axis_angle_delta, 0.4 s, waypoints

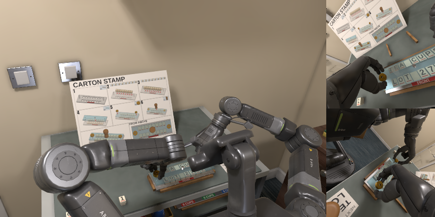R 448 -123 59, -1 2 -100, -30 95 2, 28, tips 15 25 124, 24 68 126, 7 68 125, -10 40 66, -22 39 59. L 448 83 61, 2 0 -100, -98 -17 -2, 28, tips 15 -25 124, 24 -68 126, 7 -68 125, -10 -40 66, -22 -40 59. Base. Camera -158 330 723, 78 -34 -52, -38 -93 4

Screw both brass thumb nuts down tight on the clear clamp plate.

right position: 0.1 0.0 -0.1; rotation: -0.01 -0.01 1.00 50.6; gripper: 2.8; thumb: 0.0 0.0 0.0; index: 0.0 0.0 0.0; middle: 0.0 0.0 0.0; ring: 0.0 0.0 0.0; little: 0.0 0.0 0.0
left position: 0.0 -0.1 0.0; rotation: 0.01 0.01 1.00 50.9; gripper: 2.8; thumb: 0.0 0.0 0.0; middle: 0.0 0.0 0.0; ring: 0.0 0.0 0.0; little: 0.0 0.0 0.0
base: 0.0 0.0 0.0
